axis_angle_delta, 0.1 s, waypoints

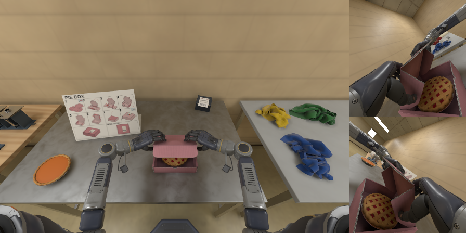R 478 -84 145, 31 60 -73, 30 67 68, 60, tips 16 9 124, 21 85 125, 4 84 125, -12 85 122, -27 87 109. L 479 81 144, 32 -60 -73, -31 67 -68, 60, tips 16 -10 125, 21 -86 125, 4 -84 125, -12 -85 121, -27 -87 109. Base. Head 0 45. Camera 114 0 713, 71 0 -71, 0 -100 0

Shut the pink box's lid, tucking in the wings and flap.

right position: -1.0 -0.2 -1.8; rotation: 0.00 -1.00 0.00 7.5; gripper: 5.7; thumb: 0.1 0.2 0.0; index: 0.1 -0.2 0.0; middle: 0.0 0.0 0.0; ring: 0.0 0.0 0.0
left position: -1.0 0.2 -1.8; rotation: 0.00 -1.00 -0.07 7.5; gripper: 5.8; thumb: 0.2 -0.1 0.0; index: 0.0 0.3 0.1; middle: 0.0 0.0 0.0; ring: 0.0 -0.1 0.0; little: 0.1 -0.1 0.0
base: 0.0 0.0 0.0
head: 0.5 0.1
